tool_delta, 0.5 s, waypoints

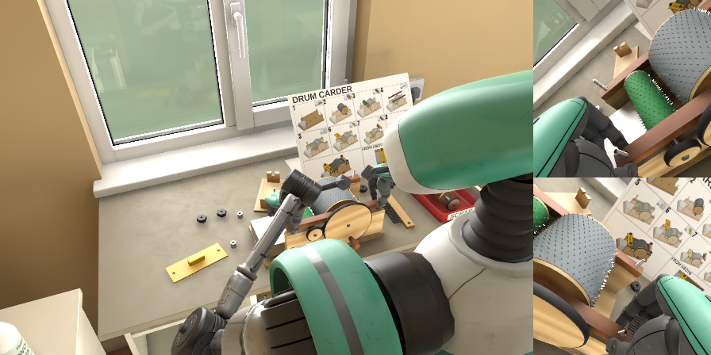R 250 685 809, 1 100 0, -27 1 96, 4, tips 16 34 124, 15 61 125, 7 45 63, -10 43 55, -22 42 51. L 23 691 737, -1 100 -1, 30 0 -95, 5, tips 15 -32 124, 16 -59 126, 7 -45 63, -10 -43 56, -22 -41 51. Base. Camera 1655, -3 59 80, 100 5 0

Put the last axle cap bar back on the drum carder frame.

R500500513500500500496t503518494i503481493m500500500r500500500l500500500 L500500513500500500495t502482494i504519492m500500500r500500500l500500500 B500500500
